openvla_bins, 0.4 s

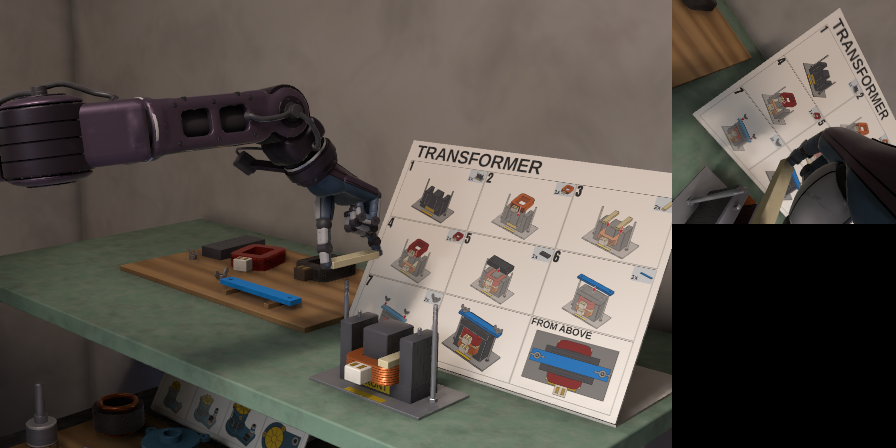R 20 37 1196, 16 99 4, 72 -14 68, 53, tips 13 -5 104, 13 82 105, 5 38 52, -8 36 47, -18 35 43. Base. Camera 454, 1 -98 -22

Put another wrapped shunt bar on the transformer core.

141 165 125 129 124 127 118 128 128 128 128 128 128 128 128 128 128 128 128 128 128 128 128 128 128
